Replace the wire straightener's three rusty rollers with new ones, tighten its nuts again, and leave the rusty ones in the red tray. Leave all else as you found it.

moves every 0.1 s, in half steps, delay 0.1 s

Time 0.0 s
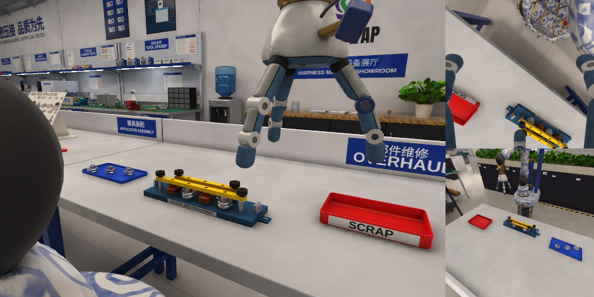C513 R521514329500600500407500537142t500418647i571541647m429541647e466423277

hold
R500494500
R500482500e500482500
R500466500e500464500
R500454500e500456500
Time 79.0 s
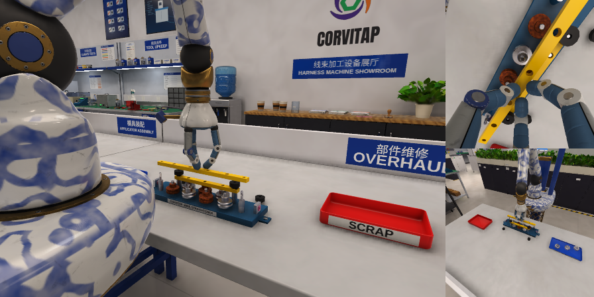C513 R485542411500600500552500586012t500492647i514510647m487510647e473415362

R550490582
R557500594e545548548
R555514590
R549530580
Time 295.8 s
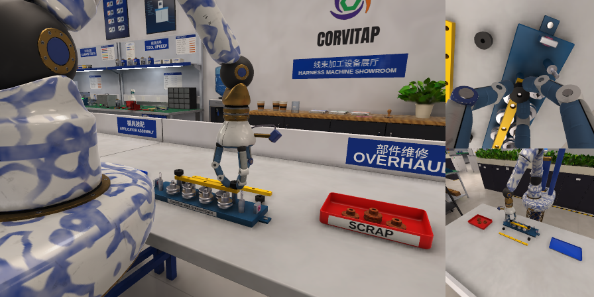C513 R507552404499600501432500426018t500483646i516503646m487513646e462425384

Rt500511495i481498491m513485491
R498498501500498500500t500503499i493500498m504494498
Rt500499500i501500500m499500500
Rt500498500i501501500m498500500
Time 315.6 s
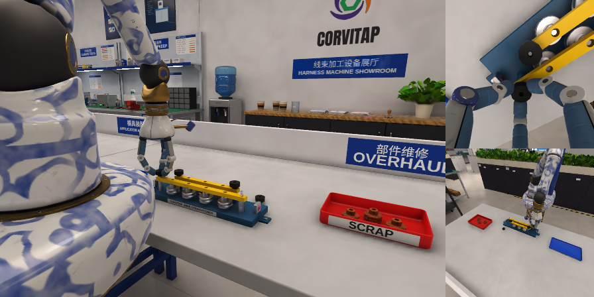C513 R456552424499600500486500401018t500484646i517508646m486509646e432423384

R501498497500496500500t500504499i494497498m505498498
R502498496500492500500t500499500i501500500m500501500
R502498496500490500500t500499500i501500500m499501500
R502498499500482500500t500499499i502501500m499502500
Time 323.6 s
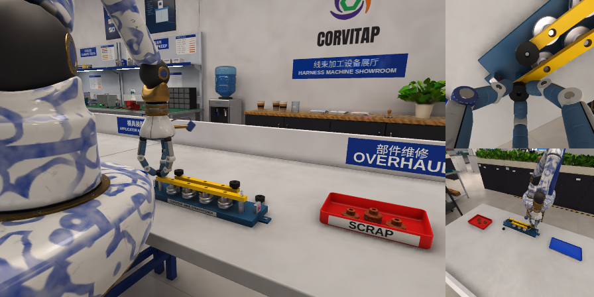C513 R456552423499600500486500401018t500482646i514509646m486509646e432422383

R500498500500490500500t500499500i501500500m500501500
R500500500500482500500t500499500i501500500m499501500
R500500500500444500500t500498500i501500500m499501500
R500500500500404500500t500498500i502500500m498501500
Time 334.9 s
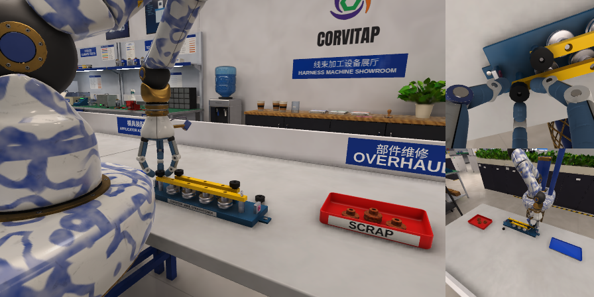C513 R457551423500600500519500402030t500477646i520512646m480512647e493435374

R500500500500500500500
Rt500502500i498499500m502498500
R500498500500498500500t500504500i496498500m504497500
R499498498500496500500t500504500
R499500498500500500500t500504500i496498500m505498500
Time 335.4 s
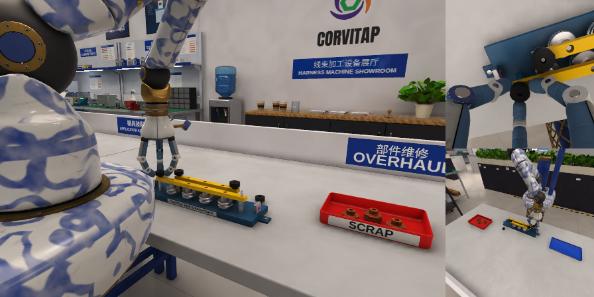C513 R457551424500600500521500402025t500479646i518511646m482510647e493435374

R500500500500504500500t500499500i496497500m505498500
R500500500500506500500t500501500i499499500m501500500
R502500499500514500500t500506498i492495496m508495496
R500500500500552500500t500513494i485492491m515491490e488490503
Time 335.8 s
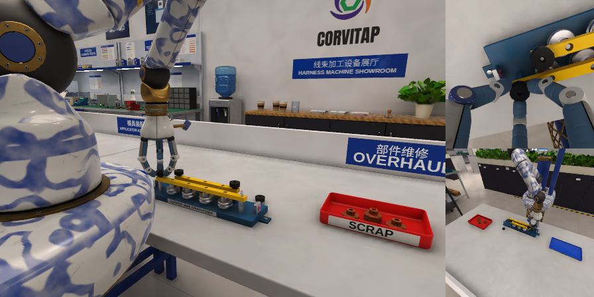C513 R457551423500600500518500402022t500480647i517509647m484509647e493435374

R500500500500594500500t500517492i480489488m520488487
R500500500500614500500
R500498500500616500500
R502498499500616500500
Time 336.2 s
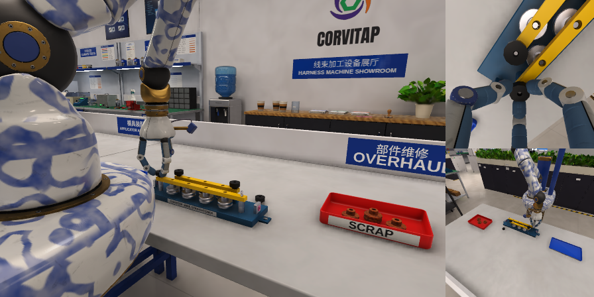C513 R456552424500600501451500413019t500482646i515509646m485508646e488431375

R502500499500618500500
R501498497500618500500
R501498497500616500500
R501498497498618501500
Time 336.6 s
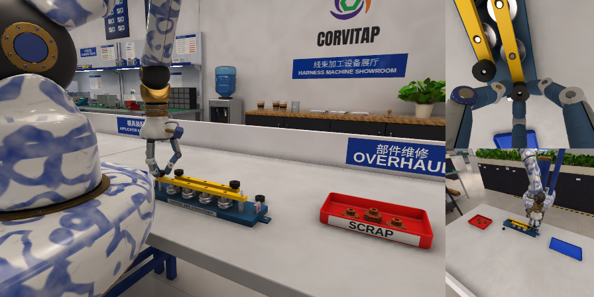C513 R456552424500600501402500482019t500482646i515509646m485508646e478426376

R501498497498618501500
R499498498500616500500
R499498498500616500500
R499498498500616500500
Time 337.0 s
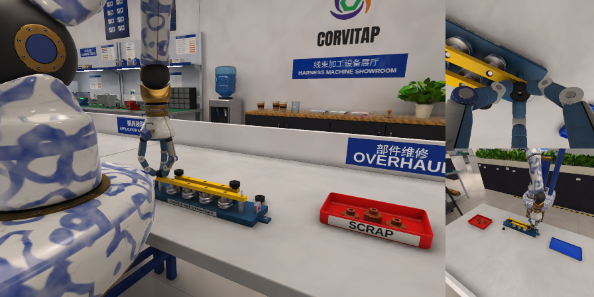C513 R457552424500600501424499564019t500482646i515509646m485508646e469422378

R499498498500616500500
R499498498500616500500
R499498498501616502500
R499498498501616502500e473496503
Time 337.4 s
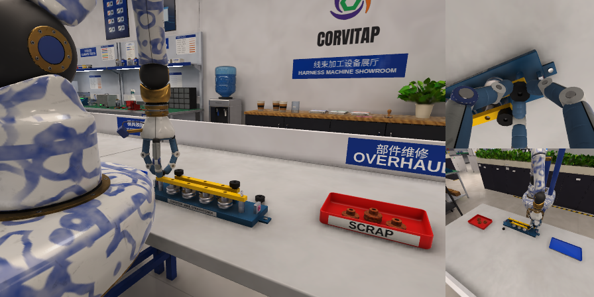C513 R456552423500600500501500600019t500482646i515509646m485508646e461421379

R499498498500614500500
R500498500498616501500
R498498501500618500500
R500498500500616500500m519490489
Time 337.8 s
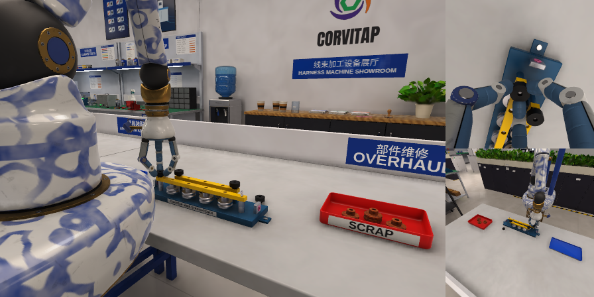C513 R456552423499600500578501563019t500482646i515509646m485508646e455420380

R500498500500616500500
R500498500500616500500
R500498500500616500500
R500498500500616500500
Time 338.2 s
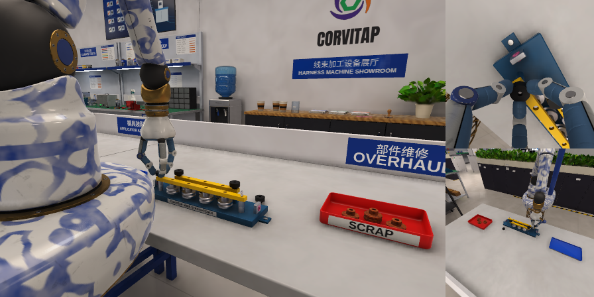C513 R456552423499600500598501481019t500482646i515509646m485508646e447420382

R500498500500616500500
R500500500500616500500
R500500500500616500500
R500498500500618500500e466506503
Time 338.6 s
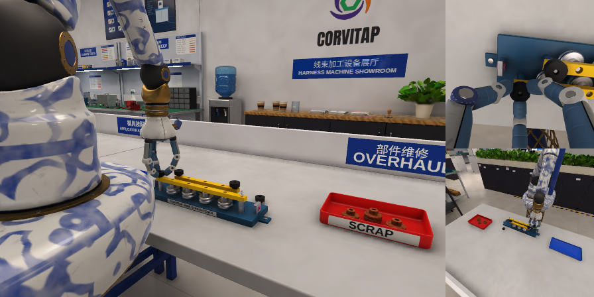C513 R456552423499600500548501412019t500482646i516508646m486509646e439421383

R502498499499608498500
R500498500499566498500t500513494i481494490m514486491
R499498498500524500500t500509495i484501493m508485493
Rt500510495i481502492m508483492
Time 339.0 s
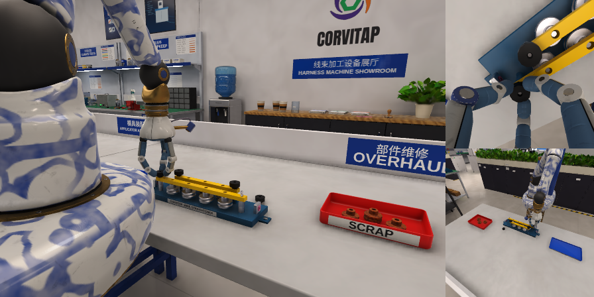C513 R456552423499600500487500401019t500483646i517503646m489513646e432423384

Rt500512494i479501491m510482491
Rt500514493i478500489m512481489
Rt500515493i477500489m514481489
R500498500500498500500t500507497i489498495m508491495
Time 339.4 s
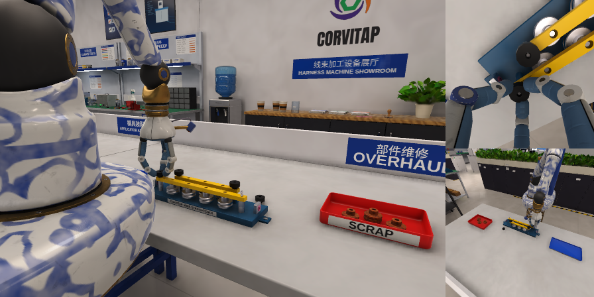C513 R456552423499600500487500401018t500482646i516504645m487511646e433422384

R498498501500496500500t500499500i501500500m501500500
Rm500501500
R500500500500502500500t500498500i501501500m499501500
Rt500498500i501501500m498500500
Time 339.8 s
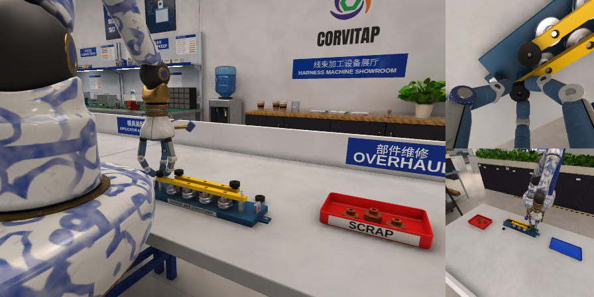C513 R456552423499600500488500401022t500481646i519505646m487513646e433422384

R500500500500500500500t500497500i501502500m497501500
R499492498t500498500i502502500m497501500
R499478498500502500500i501501500
R504468500500484500500m499500500
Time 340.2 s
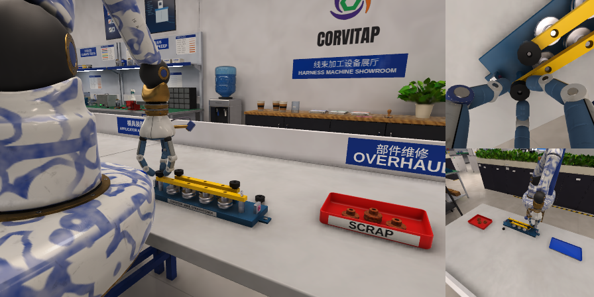C513 R456551423499600500488500401027t500478646i520506646m484514646e433422383

R511468498500452500500i500503500m498499500
R522476498499422498500t500499500i500504500m497498500
R537484495499402498500
R552490493500392500500i500503500m498499500
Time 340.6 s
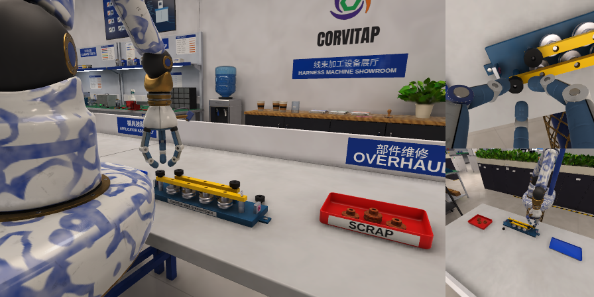C513 R459545423500600500530500405029t500478646i520509646m482513646e436418379

R565492490500390500500
R576494489500390500500
R579496490500390500500
R583498490500390500500
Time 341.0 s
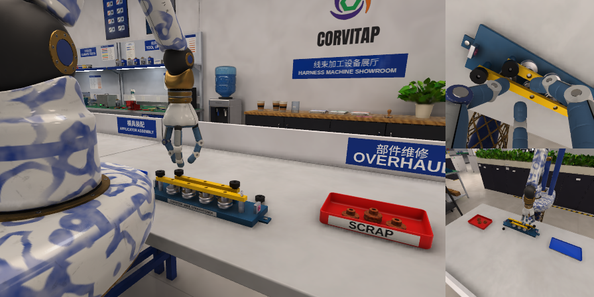C513 R474543421499600500590501456030t500477646i520511646m480512646e449417377

R585498488500390500500
R584500487500390500500
R584500487502388499500
R585502488502388499500
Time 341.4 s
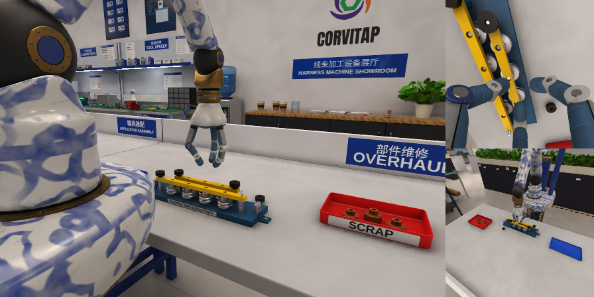C513 R492543419499600500593501537030t500477646i520511646m480512647e463418374

R585506488499390498500
R582512488499394498500
R578520488500402500500
R572532490502426499500
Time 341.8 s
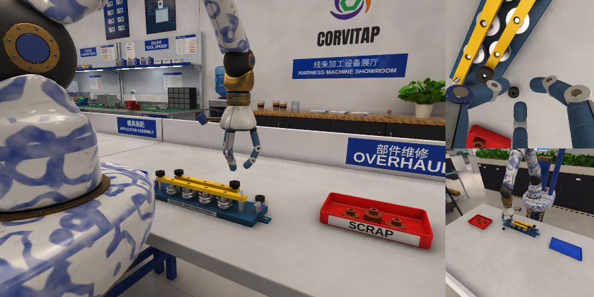C513 R511545416499600500538500593030t500477646i520511646m480512647e478422371

R563548491502464499500
R547554492
R524552497
R509538499
